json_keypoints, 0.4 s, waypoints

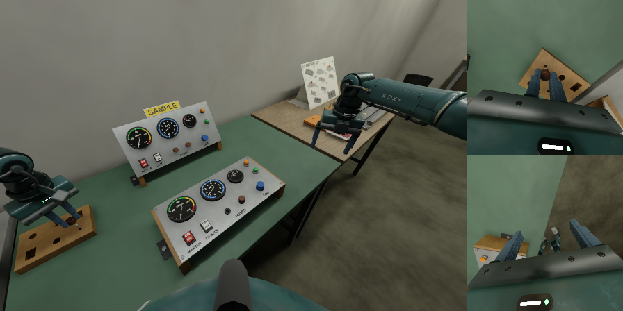R 591 -334 166, -1 0 -100, -39 -92 0, 94. L 369 457 82, 0 0 -100, -88 48 0, 18. Base. Head 0 40. Camera 114 0 526, 77 0 -64, 0 -100 0
{"right": {"points": [592.5, -334.2, 285.5, 613.4, -281.6, 165.3, 569.0, -386.7, 165.7]}, "left": {"points": [368.2, 457.7, 201.8, 351.8, 466.5, 81.7, 385.3, 448.2, 81.8]}, "base": [0.0, 0.0, 0.000], "head": [-0.002, 0.698]}

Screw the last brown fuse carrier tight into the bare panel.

{"right": {"points": [592.6, -334.3, 285.4, 613.5, -281.7, 165.2, 569.1, -386.8, 165.6]}, "left": {"points": [378.4, 297.3, 248.9, 370.1, 300.9, 128.9, 388.1, 291.8, 129.0]}}
